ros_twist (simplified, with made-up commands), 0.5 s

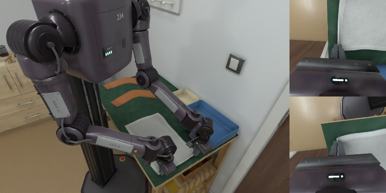R 377 -31 16, -3 3 -100, -88 47 4, 3. L 481 153 19, -4 3 -100, -88 47 5, 3. Base. Camera 532 -451 803, -41 68 -61, 85 52 1

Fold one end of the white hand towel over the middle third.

right_twist: {linear: {x: -0.026, y: 0.011, z: 0.063}, angular: {x: 0.00, y: 0.00, z: 0.00}}
right_gripper: {position: 0.006}
left_twist: {linear: {x: -0.027, y: 0.012, z: 0.063}, angular: {x: 0.00, y: 0.00, z: 0.00}}
left_gripper: {position: 0.000}
cmd_vel: {linear: {x: 0.000, y: 0.000}, angular: {z: 0.002}}
